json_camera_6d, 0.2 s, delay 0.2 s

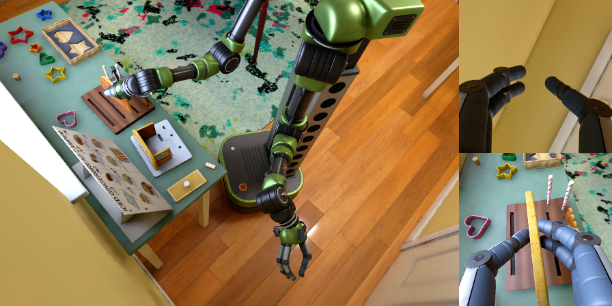R -465 -267 1216, -57 -24 79, 74 -57 36, 5, tips 0 -13 144, 12 9 146, -12 10 146. L 200 361 912, 5 99 -12, 88 1 47, 24, tips 0 21 145, 12 -20 147, -12 -20 147. Base. Camera 1927, 7 -47 -88
{"right": {"position": [-0.465, -0.267, 1.216], "rotation": [-0.360, -0.785, -0.504, 0.740, -0.569, 0.358], "gripper": 0.005, "thumb": [0.000, -0.013, 0.144], "index": [0.012, 0.009, 0.146], "middle": [-0.012, 0.010, 0.146]}, "left": {"position": [0.200, 0.361, 0.912], "rotation": [-0.468, 0.124, 0.875, 0.883, 0.015, 0.470], "gripper": 0.024, "thumb": [0.000, 0.021, 0.145], "index": [0.012, -0.020, 0.147], "middle": [-0.012, -0.020, 0.147]}, "base": [0.000, 0.000, 0.000]}

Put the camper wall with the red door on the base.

{"right": {"position": [-0.370, -0.240, 1.156], "rotation": [-0.321, -0.814, -0.485, 0.802, -0.506, 0.318], "gripper": 0.000, "thumb": [0.000, -0.001, 0.139], "index": [0.012, 0.000, 0.142], "middle": [-0.012, -0.001, 0.142]}, "left": {"position": [0.200, 0.361, 0.912], "rotation": [-0.468, 0.125, 0.875, 0.883, 0.016, 0.470], "gripper": 0.023, "thumb": [0.000, 0.021, 0.145], "index": [0.012, -0.020, 0.147], "middle": [-0.012, -0.020, 0.147]}, "base": [0.000, 0.000, 0.000]}
